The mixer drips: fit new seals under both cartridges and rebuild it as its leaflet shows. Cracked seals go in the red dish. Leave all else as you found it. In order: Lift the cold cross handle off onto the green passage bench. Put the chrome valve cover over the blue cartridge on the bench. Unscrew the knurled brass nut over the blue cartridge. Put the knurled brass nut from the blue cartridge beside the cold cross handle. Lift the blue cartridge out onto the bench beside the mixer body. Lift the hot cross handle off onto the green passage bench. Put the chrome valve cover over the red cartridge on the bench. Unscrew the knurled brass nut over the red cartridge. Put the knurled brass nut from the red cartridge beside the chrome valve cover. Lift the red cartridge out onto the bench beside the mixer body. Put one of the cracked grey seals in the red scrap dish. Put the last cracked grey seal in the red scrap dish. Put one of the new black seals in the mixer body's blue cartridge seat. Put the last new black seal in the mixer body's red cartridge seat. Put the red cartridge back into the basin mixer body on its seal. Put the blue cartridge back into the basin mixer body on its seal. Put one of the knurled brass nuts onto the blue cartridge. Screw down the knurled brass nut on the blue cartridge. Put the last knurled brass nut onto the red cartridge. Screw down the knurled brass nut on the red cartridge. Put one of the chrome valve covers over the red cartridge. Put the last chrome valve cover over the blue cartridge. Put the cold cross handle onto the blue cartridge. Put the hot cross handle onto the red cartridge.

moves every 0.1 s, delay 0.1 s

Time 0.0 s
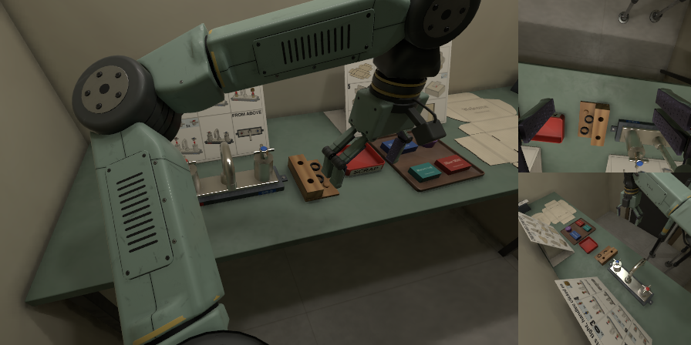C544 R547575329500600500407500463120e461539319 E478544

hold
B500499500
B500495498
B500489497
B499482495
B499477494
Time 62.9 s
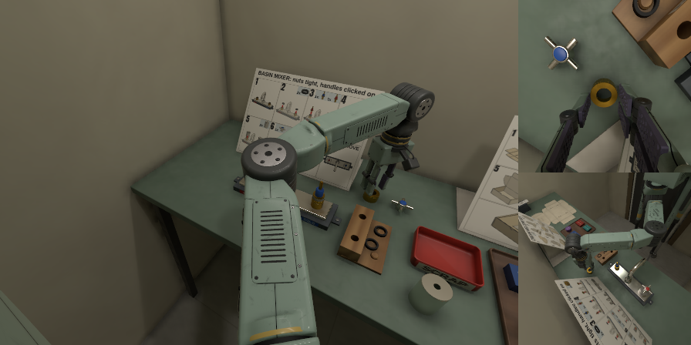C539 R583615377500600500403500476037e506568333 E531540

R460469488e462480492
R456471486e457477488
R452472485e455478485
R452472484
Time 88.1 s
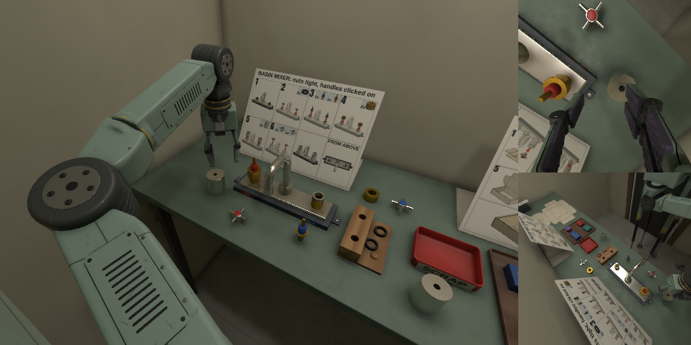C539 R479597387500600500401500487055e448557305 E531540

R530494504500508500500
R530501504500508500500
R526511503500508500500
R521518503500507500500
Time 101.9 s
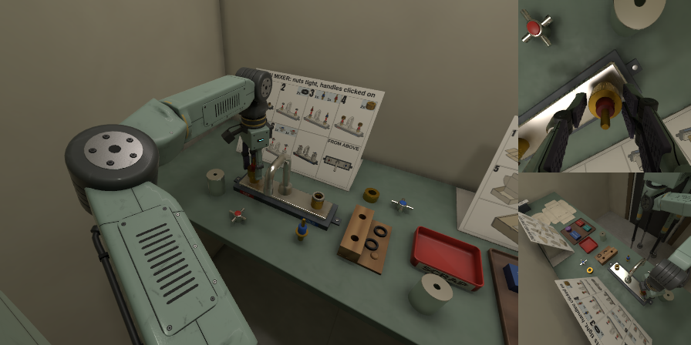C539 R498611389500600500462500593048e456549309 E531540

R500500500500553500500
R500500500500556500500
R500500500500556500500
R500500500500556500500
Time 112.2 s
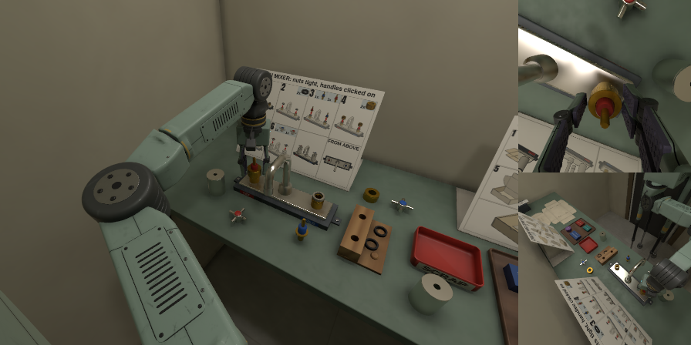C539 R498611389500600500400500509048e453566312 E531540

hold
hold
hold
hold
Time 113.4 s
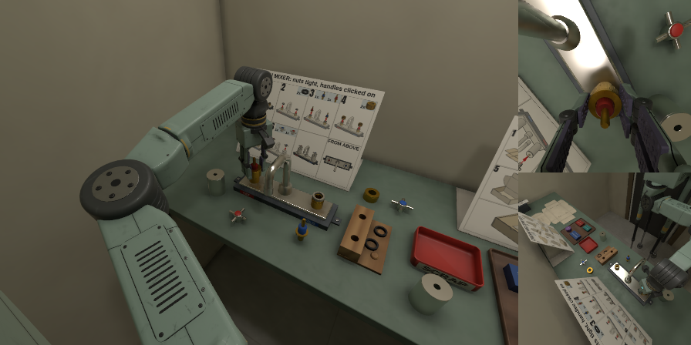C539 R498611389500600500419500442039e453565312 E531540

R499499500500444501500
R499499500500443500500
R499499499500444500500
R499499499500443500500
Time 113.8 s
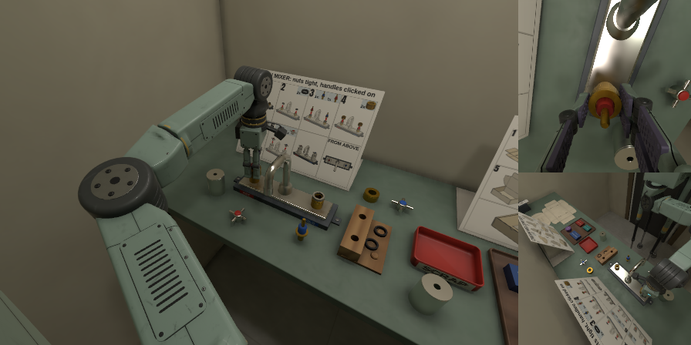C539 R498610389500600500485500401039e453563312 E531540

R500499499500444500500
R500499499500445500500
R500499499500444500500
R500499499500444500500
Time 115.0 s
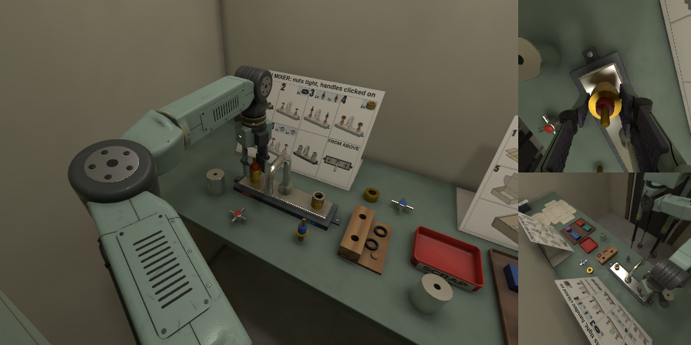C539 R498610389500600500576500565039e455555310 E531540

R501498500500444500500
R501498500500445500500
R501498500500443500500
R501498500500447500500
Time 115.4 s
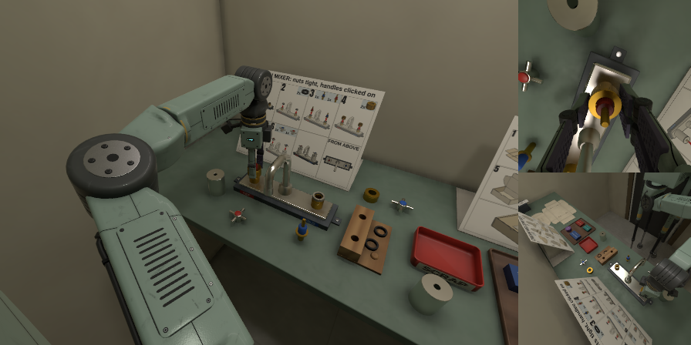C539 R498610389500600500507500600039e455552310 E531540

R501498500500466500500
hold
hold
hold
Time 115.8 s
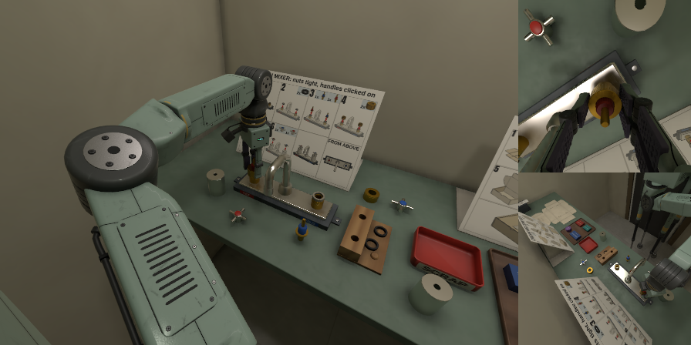C539 R498610389500600500457500590039e456549309 E531540

R500500500500500500500
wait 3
R500500500500500500515
R500500500500500500509
hold
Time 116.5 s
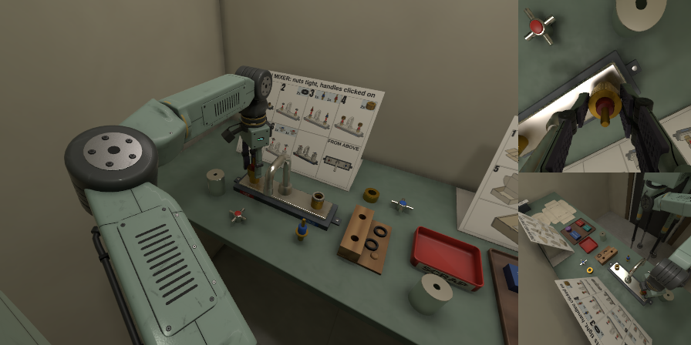C539 R498610389500600500457500590043e456549309 E531540

hold
R500500500500509500500
R500499500500530500500
R500499500500547500500
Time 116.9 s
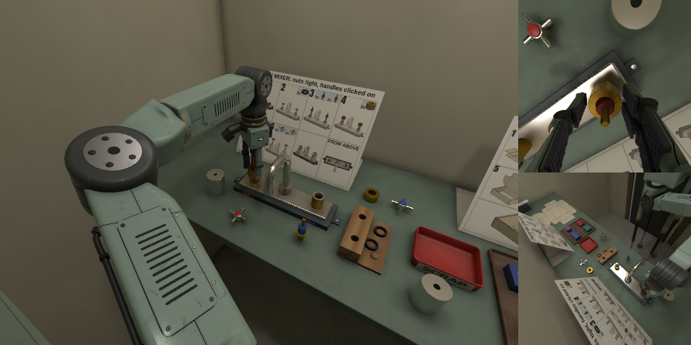C539 R498610389500600500466500594048e456550309 E531540

R500499500500554500500
R500500500500555500500
R500500500500557500500
R500500500500556500500
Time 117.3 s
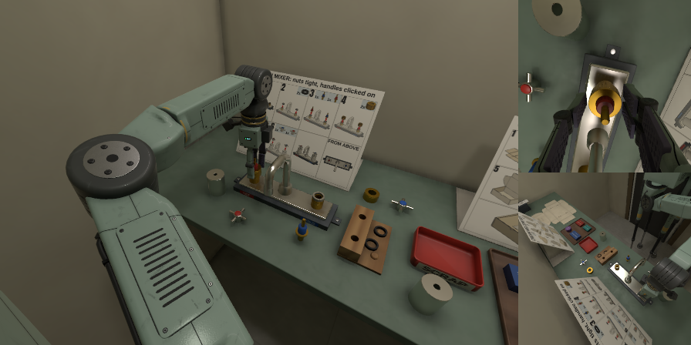C539 R498610389500600500541500591048e455553310 E531540

R500500500500556500500
R500500500500555500500
R500501500500557500500
R500500500500556500500
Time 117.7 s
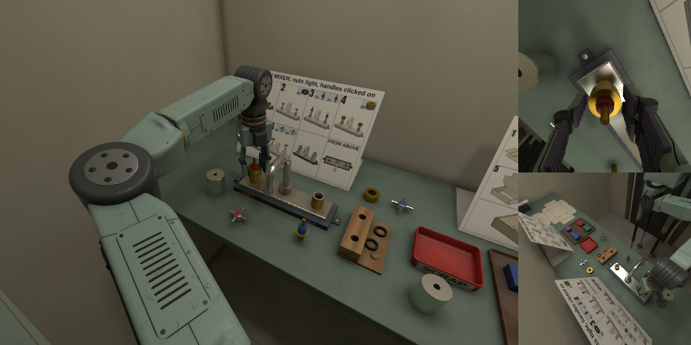C539 R498610389500600500594500533048e454556310 E531540

R500500500500555500500
R500500500500556500500
R500500500500557500500
R500500500500556500500
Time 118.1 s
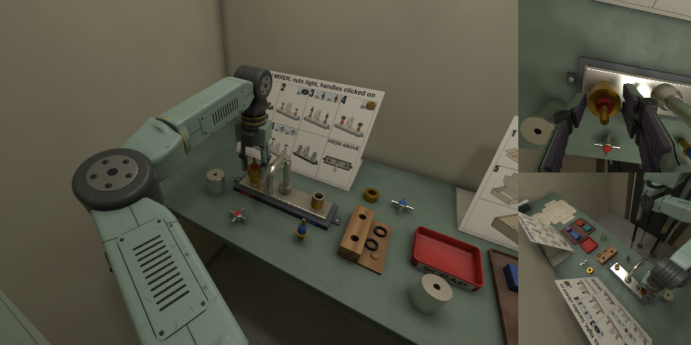C539 R498610389500600500589500455048e454559311 E531540

R501500500500555500500
R500501500500555500500
R500501500500556500500
R500500500500557500500
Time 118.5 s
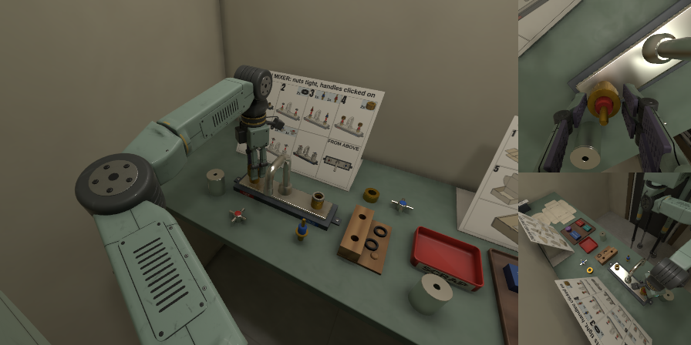C539 R498610389500600500529500404048e453562311 E531540

R500500500500556500500
R500500500500556500500
R500500500500555500500
R500500500500555500500
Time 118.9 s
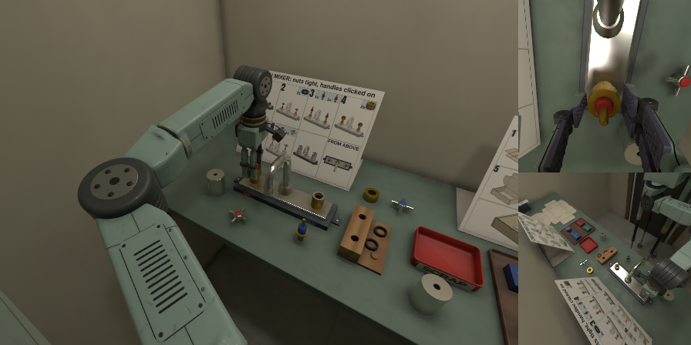C539 R498610389500600500451500413048e453564312 E531540

R500500500500556500500
R500500500500556500500
R500500501500556500500
R500501500500548500500
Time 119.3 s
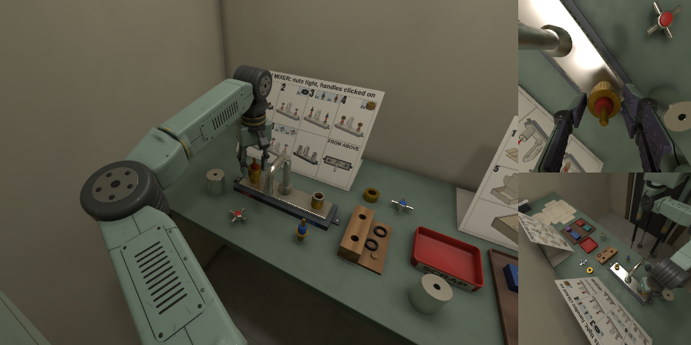C539 R498610389500600500403500475048e453565312 E531540

R500500500500526500500
R500500500500509500500
hold
R500500500500500500477
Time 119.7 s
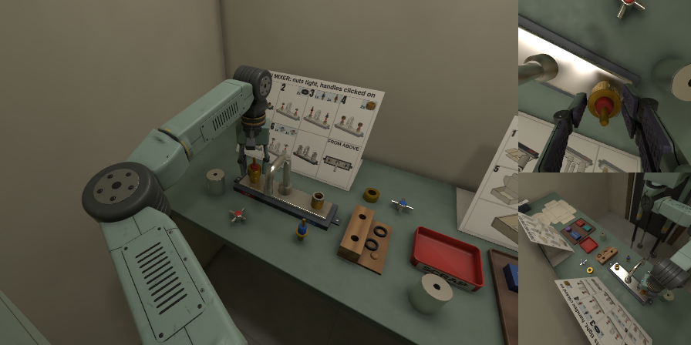C539 R498610389500600500400500509048e453566312 E531540

hold
hold
hold
R500500500
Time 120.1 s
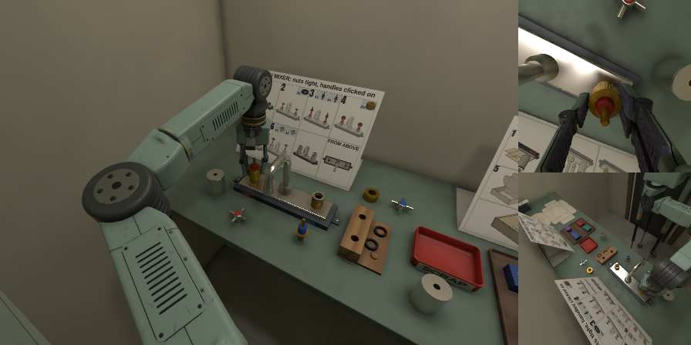C539 R498610389500600500400501509040e453566312 E531540

hold
hold
hold
R500500500500477501500
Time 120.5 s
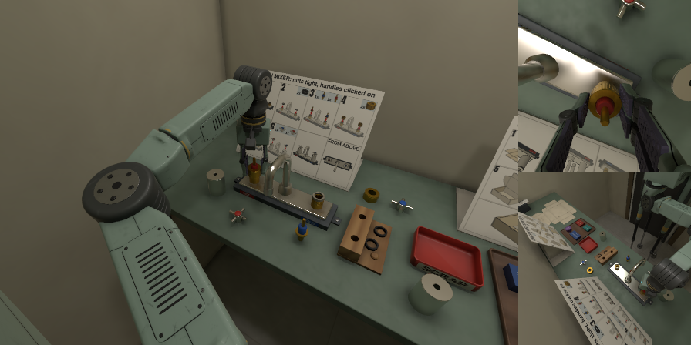C539 R498610389501600500400501509039e453566312 E531540

R500500500500455501500
R500499500500445500500
R499499500500444500500
R500499500500443501500e500499499
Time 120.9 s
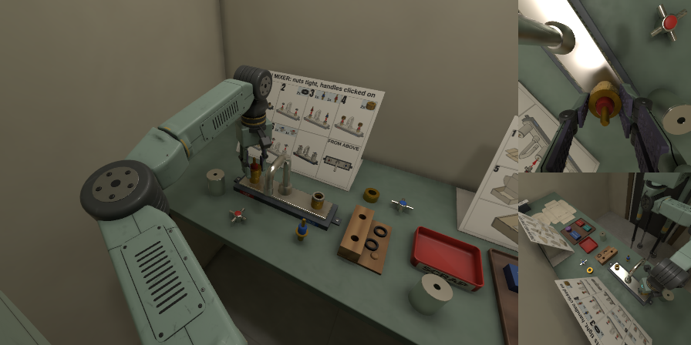C539 R498610389500600500413500451039e453565312 E531540

R500499500500444500500
R500499499500444500500
R500499499500443500500
R500499499500444500500
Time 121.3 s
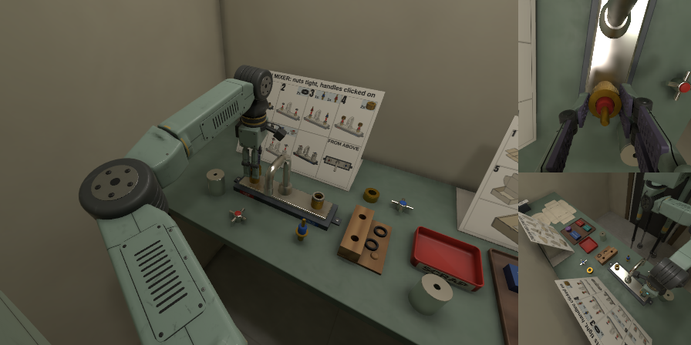C539 R498610389500600500476500403039e453564312 E531540

R500499499500444500500
R500498499500443500500
R500498499500444500500
R500498499500444500500
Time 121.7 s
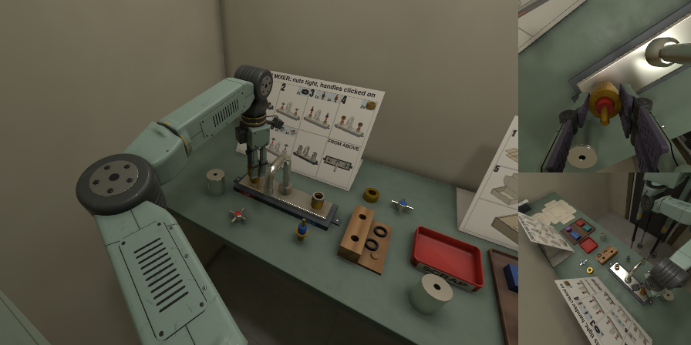C539 R498610389500600500553500415039e454562311 E531540

R500498499500444500500
R500498499500444500500
R500498499500444500500
R500498499500444500500
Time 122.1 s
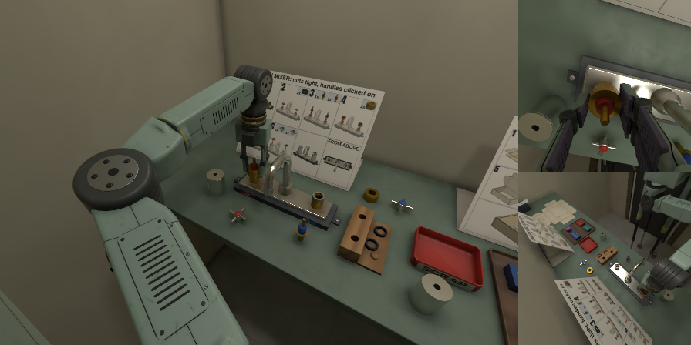C539 R498610389500600500598500480039e454559311 E531540

R500498499500444500500
R501497499500443500500
R501497499500444500500
R501497500500444500500
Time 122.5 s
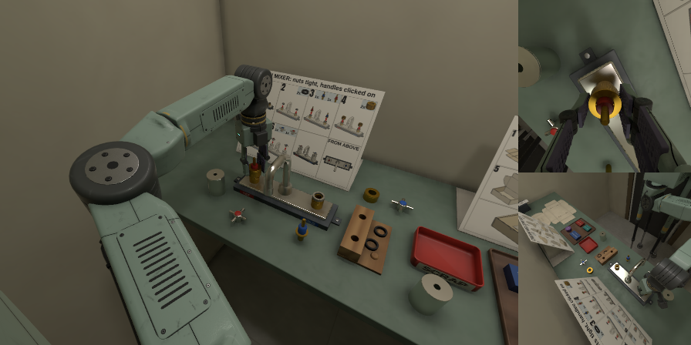C539 R498610389500600500582500557039e454556310 E531540

R500497500500445500500
R500497500500444500500
R500497500500444500500
R500500500500444500500
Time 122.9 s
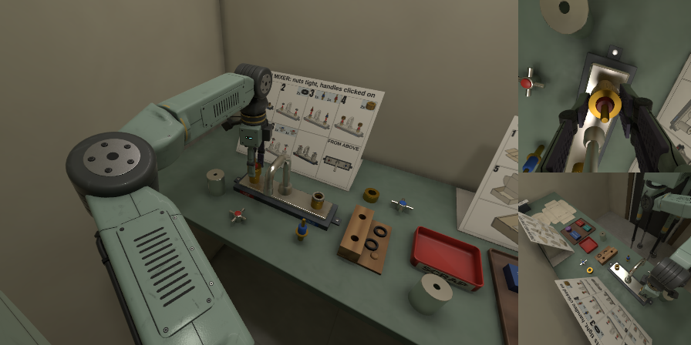C539 R498609389500600500517500599039e455552310 E531540

R500499500500447500500e502493498
R500497499500466500500
R500495500
R500496500500498500500
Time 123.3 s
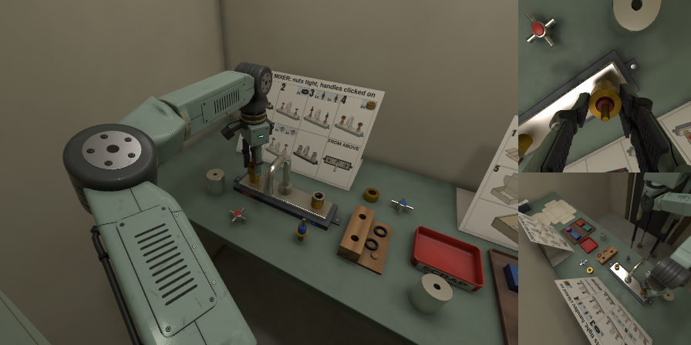C539 R498608389500600500458500591039e456549309 E531540

hold
hold
R500494500
R500487500
R500477500
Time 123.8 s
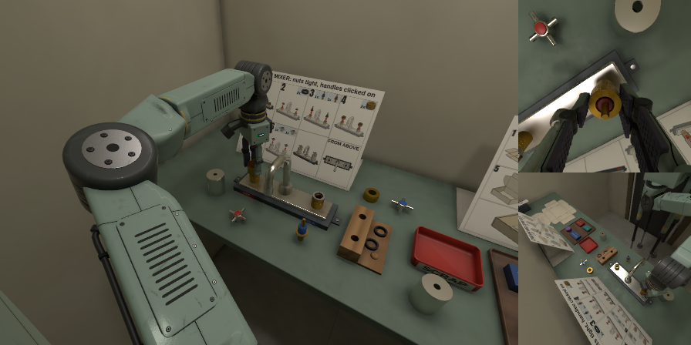C539 R498607389500600500457500590039e457548309 E531540

R500470500
R500466500500504500500
R500469500500509500500
R498478501500518500500
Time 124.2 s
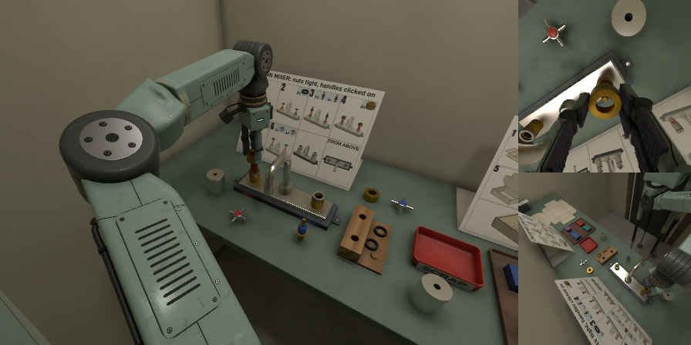C539 R498596389500600500459500591039e459543308 E531540

R496488503500526501500
R494496504500530500500
R493500505500533500500
R491503505500535500500
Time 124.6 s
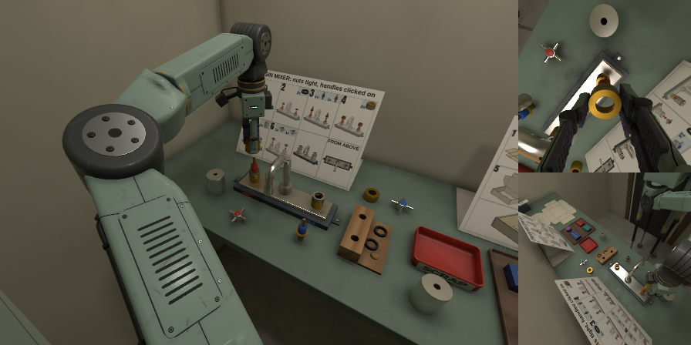C539 R496589390500600500492500600039e460543309 E531540

R491504506500538500500
R491505507500544500500
R490505507500548501500
R490506506501545501500
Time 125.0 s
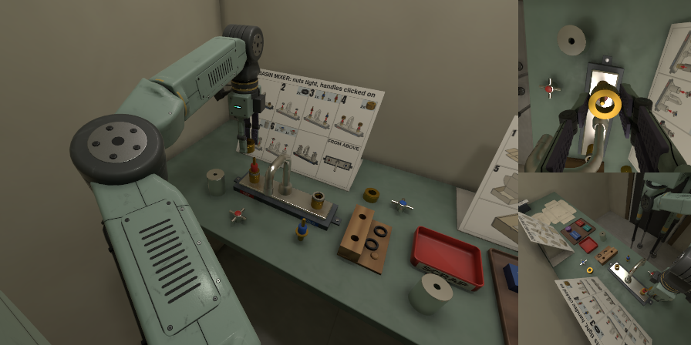C539 R493591393501600500546500589039e459547310 E531540

R491505505501540500500
R491506505500540500500
R492508506500544500500
R491510506500549500500
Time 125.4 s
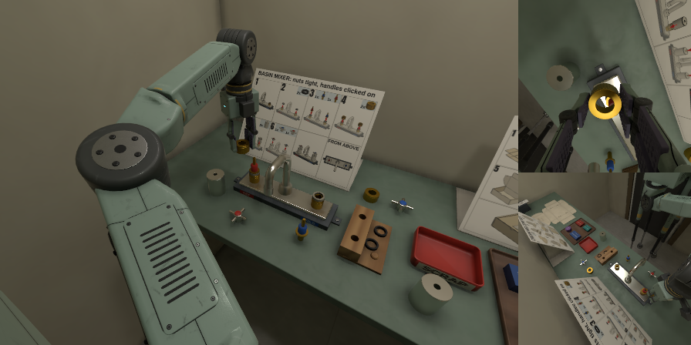C539 R489593395500600500589500546039e459550312 E531540

R490511506500554500500
R490512506500556500500
R490512506500558500500
R491512506500556501500
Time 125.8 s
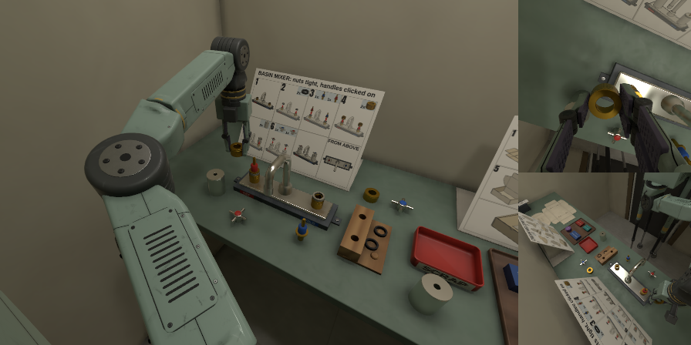C539 R485598398500600500596500473039e459555313 E531540

R491511506501556500500
R491512507500556500500
R490512506500556500500
R490512506500557500500
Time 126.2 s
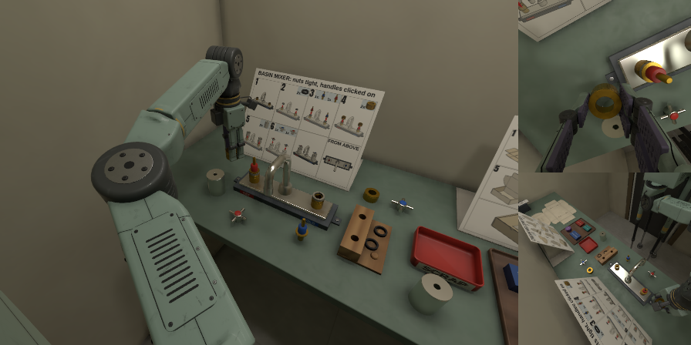C539 R481603400500600500546500411039e458559315 E531540

R490512506500557500500
R491512506500558500500
R492513506501557501500
R492513505501557500500
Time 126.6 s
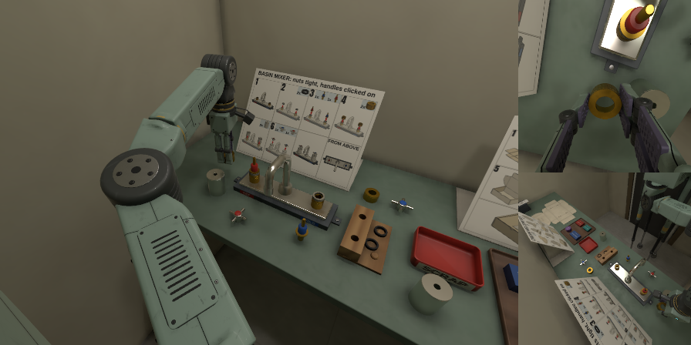C539 R477608403500600500468500405039e459563316 E531540

R493514504500555500500
R495514503500550500500
R497517502500541501500
R498520501500525500500
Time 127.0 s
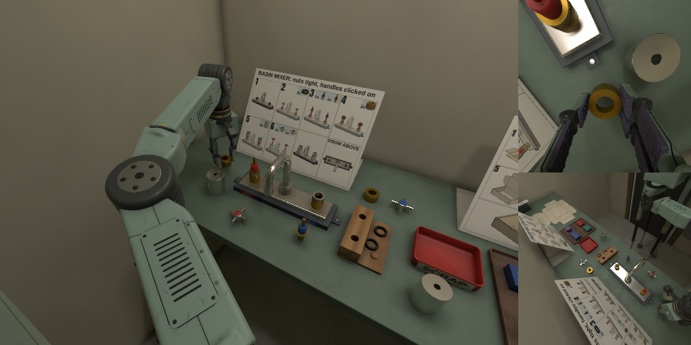C539 R474614405500600500411500455039e459566317 E531540

R499523501
R500519500
R500512500
R500505500
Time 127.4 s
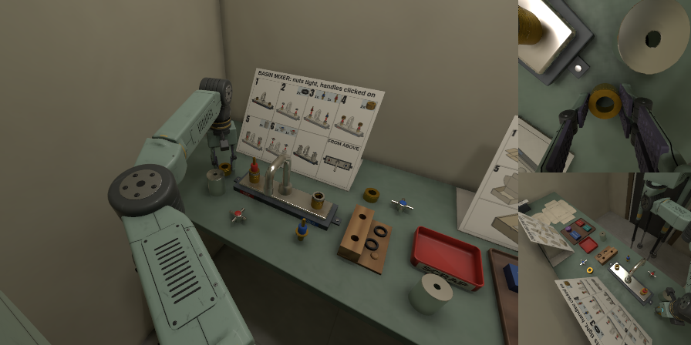C539 R474622405500600500403500476039e458571316 E531540

R500502500500501500515
R500500500500501500513
hold
hold
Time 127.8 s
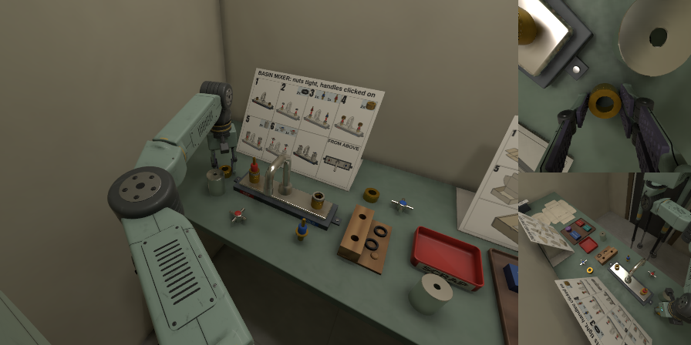C539 R473624405500600500403500477044e457571316 E531540

hold
hold
R501495500
R501489500500500500485
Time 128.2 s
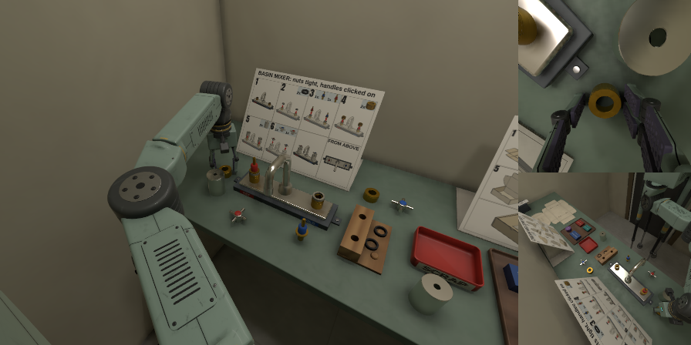C539 R473624405500600500403500477052e457571316 E531540

R500479500
R501472499
R507467495
R515468490
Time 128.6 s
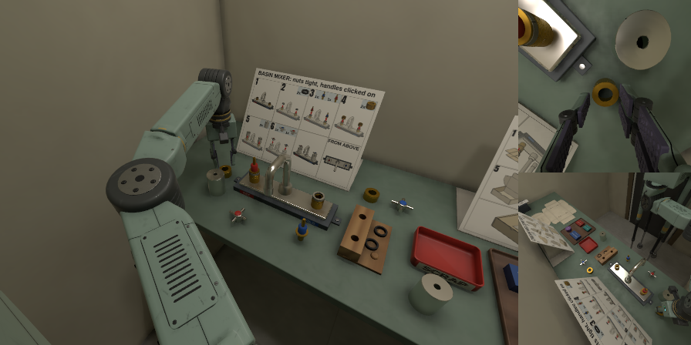C539 R474614405500600500403500477037e458567316 E531540

R523468485
R529467482
R532469479
R531472480
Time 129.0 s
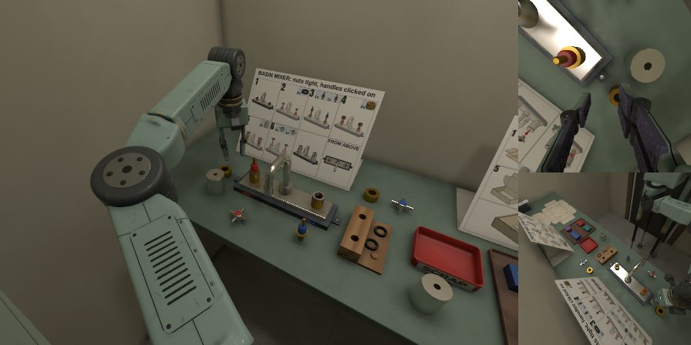C539 R484601398500600501403500477037e457560314 E531540

R528481481
R524489485
R519497488
R513501492
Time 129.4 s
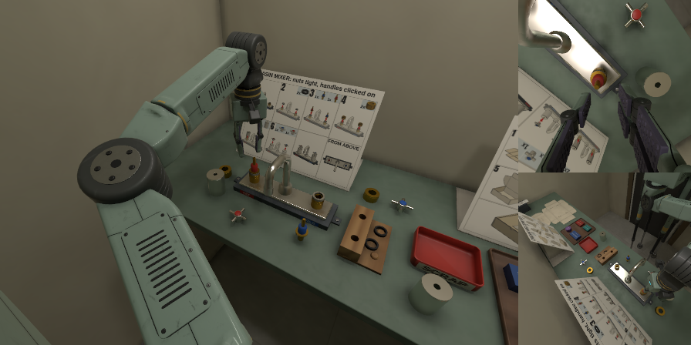C539 R495593391500600501403500477037e457556312 E531540

R507502496
hold
hold
hold
R500504500
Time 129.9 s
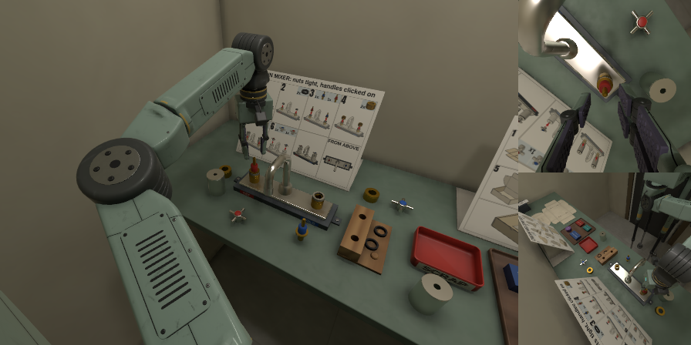C539 R498594389500600500403500477037e457556312 E531540

R500508500
R500515500
R500519500
R499521500
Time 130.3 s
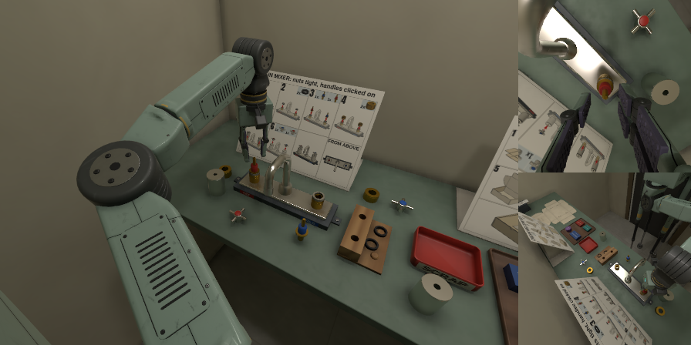C539 R498597389500600500403500477037e456557312 E531540

R499520500
R500517500
R500512500
R500506500
